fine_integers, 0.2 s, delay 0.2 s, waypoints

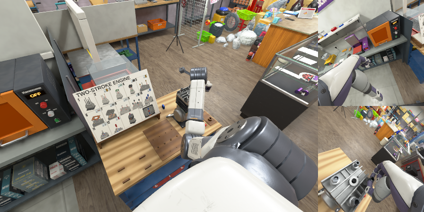R 402 -668 241, 2 1 -100, 9 -100 0, 0, tips 20 36 106, 18 59 108, 7 43 65, -10 41 57, -21 41 52. L 395 467 514, 0 -17 -98, -100 -1 0, 96, tips 15 12 123, 21 -106 124, 4 -106 125, -13 -107 122, -28 -104 102. Base. Head -44 47. Camera 107 -55 815, 49 -48 -73, -70 -72 0
40195,-66802,24110,-31323,-1486,-254,33,2042,3593,10609,1831,5910,10797,654,4341,6468,-968,4076,5725,-2144,4060,5244,39520,46697,51427,21373,-21251,1866,9600,1502,1197,12309,2112,-10565,12424,400,-10618,12530,-1256,-10691,12154,-2816,-10436,10223,0,0,0,-7696,8189

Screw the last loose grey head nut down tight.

40251,-66683,24121,-28515,12948,-30,0,2218,6259,8409,2526,3170,8463,654,4439,6311,-1061,4233,5574,-2140,4143,5074,39482,46660,51365,21366,-21290,1839,9600,1501,1197,12309,2112,-10564,12424,400,-10618,12530,-1257,-10691,12154,-2816,-10436,10223,1,0,0,-7617,8203
